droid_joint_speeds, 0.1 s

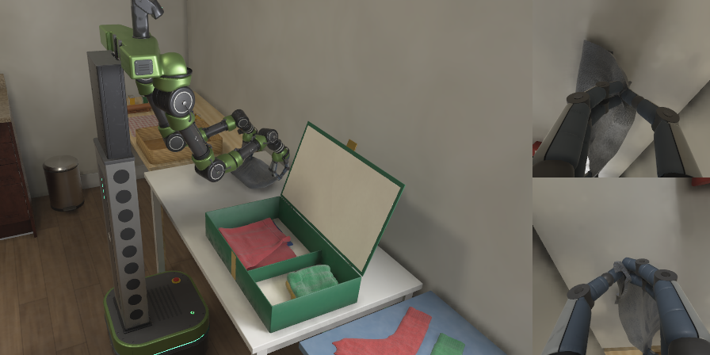R joints -17 20 86 -15 -67 -158, 642 -77 115, 3 0 -100, -100 6 -3, 1, tips 0 -5 145, 12 10 148, -12 16 144. L joints -5 13 96 -15 -71 -156, 608 198 113, 1 -1 -100, 95 31 1, 0, tips 0 9 145, 12 -6 146, -12 -6 146. Torso joints 678. Base. Camera -389 -1829 1185, 42 77 -47, 89 -46 5

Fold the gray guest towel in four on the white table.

[-0.02, -0.07, 0.44, -0.07, -0.29, 0.07, 1.00, 0.000, 0.000, 0.000, 0.000, 0.000, 0.000, 0.000, 0.000, 0.000, -0.04, 0.02, 0.33, -0.01, -0.24, -0.03, 1.00, 0.000, 0.000, 0.000, 0.000, 0.000, 0.000, 0.000, 0.000, 0.000, 0.000, 0.000, 0.000, 0.00]
